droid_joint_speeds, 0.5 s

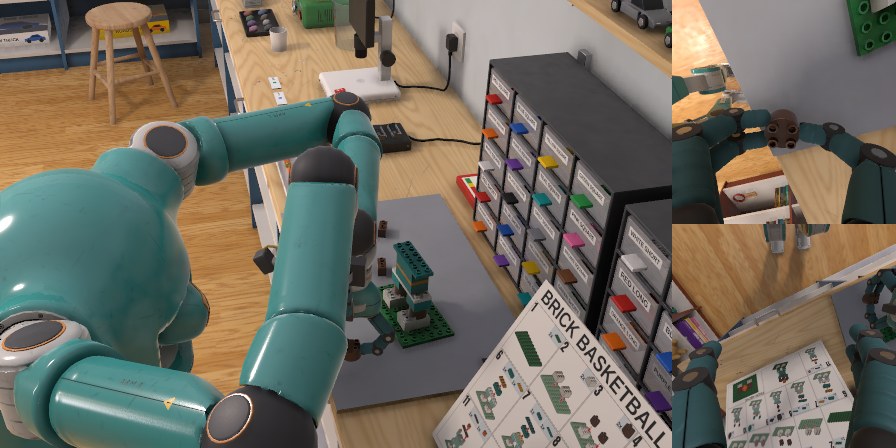R joints 124 63 -60 120 118 -101 6, 366 -102 277, 0 1 -100, 9 100 1, 126, tips 0 -75 146, 12 74 147, -12 74 147. L joints 97 62 -73 129 -96 85 85, 382 124 52, 1 0 -100, 100 -7 1, 24, tips 0 21 128, 12 -20 130, -12 -21 130. Torso joints 402. Base. Camera 446 -827 955, -8 82 -57, 100 9 -1

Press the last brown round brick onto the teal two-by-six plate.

[-0.01, 0.00, 0.00, 0.00, 0.00, 0.00, 0.00, 0.00, 0.000, 0.000, 0.000, 0.000, 0.000, 0.000, 0.000, 0.000, 0.000, 0.14, 0.53, 0.27, -0.09, 0.48, 0.17, -0.05, 0.93, 0.000, 0.000, 0.000, 0.000, 0.000, 0.000, 0.000, 0.000, 0.000, 0.002, 0.000, 0.000, 0.000]
